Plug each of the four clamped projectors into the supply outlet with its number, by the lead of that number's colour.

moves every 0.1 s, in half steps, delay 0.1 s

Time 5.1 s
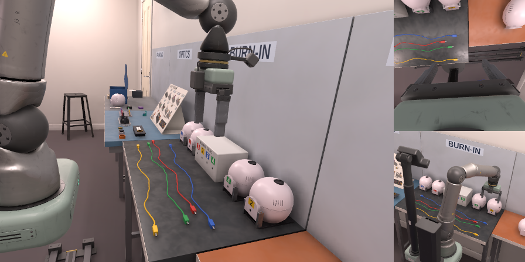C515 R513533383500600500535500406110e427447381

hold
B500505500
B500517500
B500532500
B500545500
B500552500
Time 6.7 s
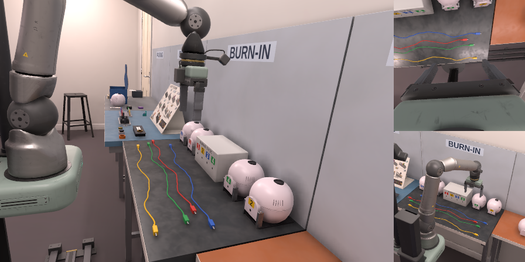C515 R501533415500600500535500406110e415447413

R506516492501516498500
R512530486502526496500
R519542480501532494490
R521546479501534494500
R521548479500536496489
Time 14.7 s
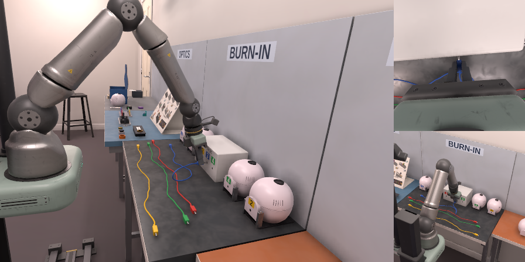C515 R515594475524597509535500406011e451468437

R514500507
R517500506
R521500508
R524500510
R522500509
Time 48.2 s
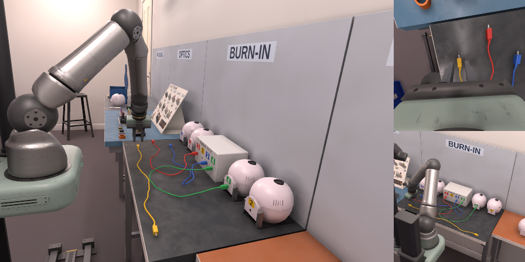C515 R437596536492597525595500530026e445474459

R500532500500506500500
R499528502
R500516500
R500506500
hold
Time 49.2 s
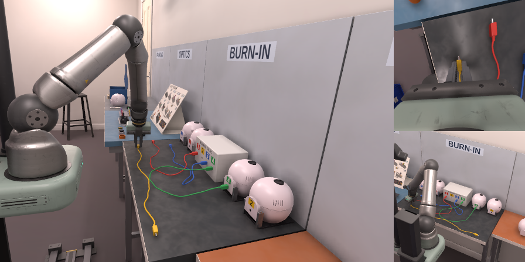C515 R437603536493597525596500526011e445477463

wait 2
R504486497500508500500
R508468493500518500500
R519442485500528500500
R531424478500536500500
R546426465500538500500
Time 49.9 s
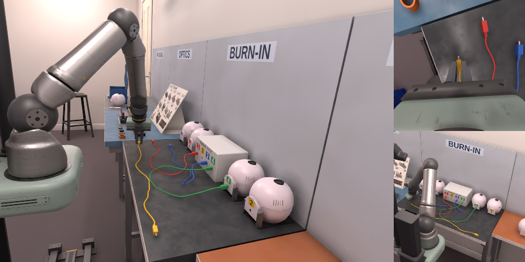C515 R440594534497596526599500510011e439468456

R559444453500538500500
R571470446500538500500
R578490443498538499500
R580498442497538501500
R581500440500538500500
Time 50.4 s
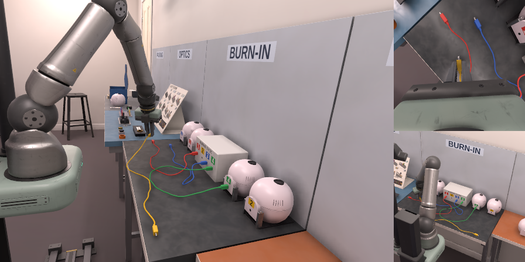C515 R459584520507597525596500473011e437461445

R580500439500538500500
R579500441500536500500
R580500442500538500500
R581500440500538500500e514502480
R580500439498538499500e516504481
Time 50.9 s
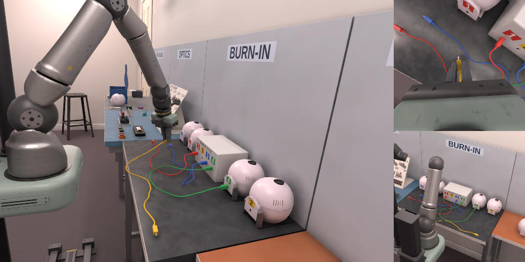C515 R481584503515597521580501440011e440460439

R581502440498538499500e515506487
R580506444500538500500e519508494
R578514447500538500500e524514501
R568530462499538497500
R550544480499536497500
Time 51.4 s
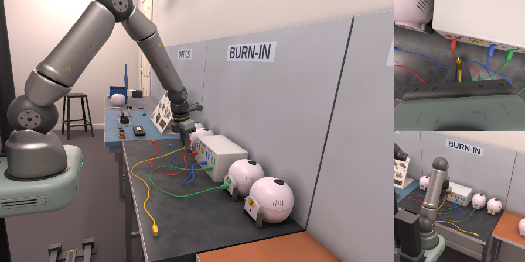C515 R503586488521597514553500415011e446464438

R529540496500530500500
R515526501500522500500
R505512503
hold
R498500499500500500500
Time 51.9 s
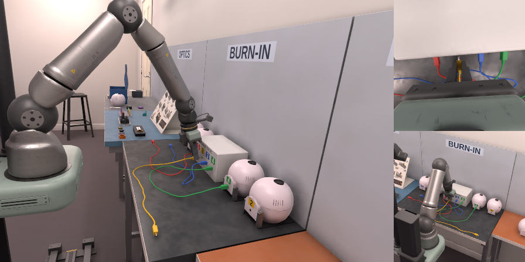C515 R509593487524597509535500406011e448468445

hold
hold
hold
R505500503
R511500505
R513502504
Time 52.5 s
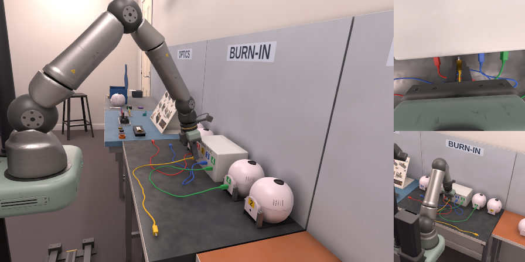C515 R510593487524597509535500406011e449469445

R513500504
R514498507
R518498509
R522500509
R527500509
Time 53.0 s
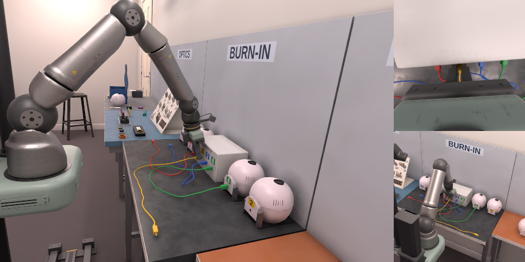C515 R512594488523597508535500406011e451471445

hold
R519500507
hold
hold
R510500503
R500500500
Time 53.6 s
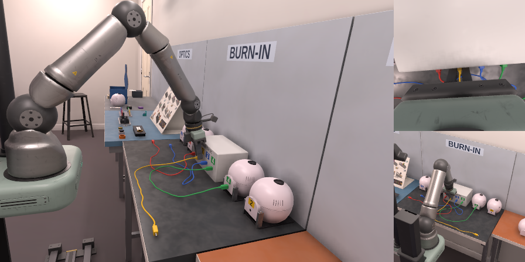C515 R513594488523597508535500406011e451471445

R498498499
hold
hold
R500500500
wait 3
R500500500500500500515
hold
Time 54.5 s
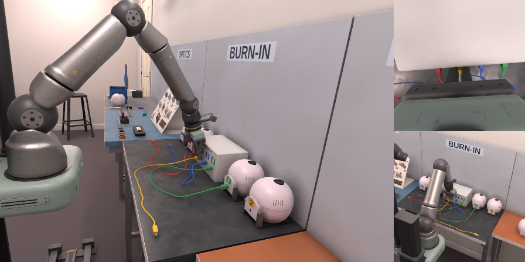C515 R513594488524597509535500406022e450470445

hold
hold
R496496498500502500500
R489484495500510500500
R481470484500520500500
R470458462500528500500
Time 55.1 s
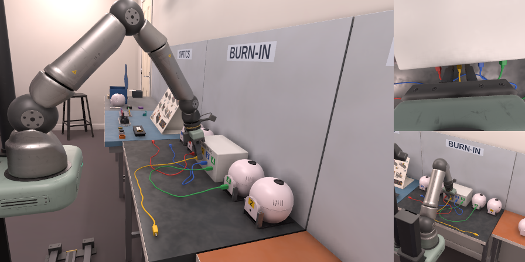C515 R511591487525597508530500405026e447467445

R463458439500534500500
R468472421500536500500
R475488411500536500500
R479496407500536500500
R481498408499536502500
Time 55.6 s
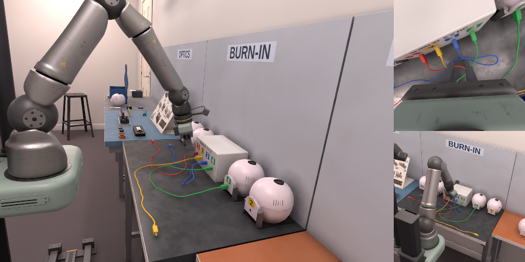C515 R503584468526596500498501400026e435458439

R481500408499536502500
R481502408500536500500
R481500408498536499500
R481500408497536501500
R481500408499534502500
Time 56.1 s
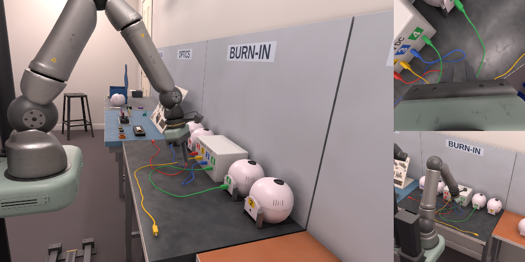C515 R498584442524597491464500407026e430455434

R482500406500536500500
R481500408500536500500
R481500408500536500500
R482500406500536500500
R481500408498536499500
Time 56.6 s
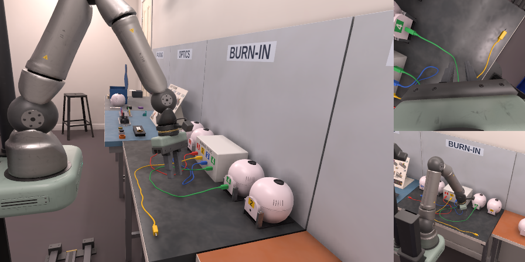C515 R492584416520597484434501425026e429453427

R481502408497536501500
R482508411499534502500
R484522411500534500500
R484534420500536500500
R486544437500536500500
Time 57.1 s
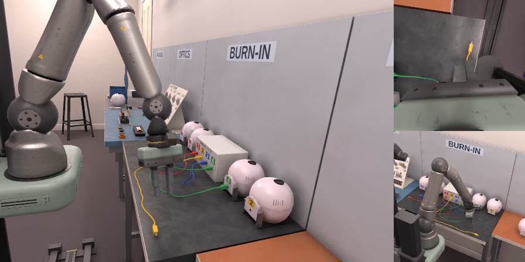C515 R487587391513597478413500451026e436455422

R491544455498532499500
R495534473497526501500
R498520486500518500500
R498508495
hold
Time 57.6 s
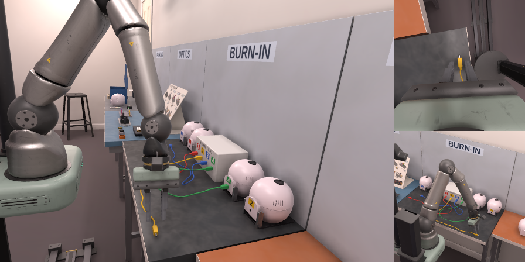C515 R486596382507597475403500474026e445460422

hold
hold
hold
R499500502
hold
hold
